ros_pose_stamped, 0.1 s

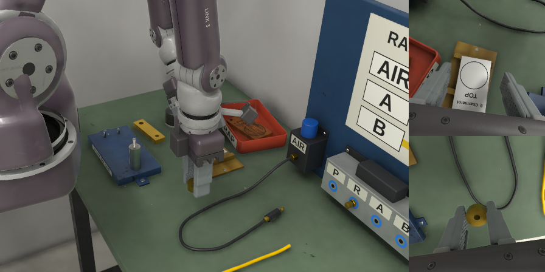R 347 -63 872, 0 1 -100, 2 -100 -1, 30. L 451 119 854, 12 -62 -78, -98 -19 0, 74. Base. Camera 44 -676 1424, 38 74 -55, 90 -44 3
right_pose: {position: {x: 0.3468, y: -0.0633, z: 0.8721}, orientation: {x: -1.000, y: -0.012, z: 0.000, w: 0.003}}
right_gripper: {position: 0.0303}
left_pose: {position: {x: 0.4509, y: 0.1190, z: 0.8541}, orientation: {x: 0.727, y: -0.599, z: 0.260, w: 0.211}}
left_gripper: {position: 0.0742}
base: {forward: 0.0000, left: 0.0000, turn_left: 0.000}

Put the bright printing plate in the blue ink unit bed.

right_pose: {position: {x: 0.3466, y: -0.0634, z: 0.8725}, orientation: {x: -1.000, y: -0.012, z: 0.000, w: 0.003}}
right_gripper: {position: 0.0000}
left_pose: {position: {x: 0.4506, y: 0.1191, z: 0.8537}, orientation: {x: 0.727, y: -0.600, z: 0.259, w: 0.212}}
base: {forward: 0.0001, left: 0.0000, turn_left: 0.000}
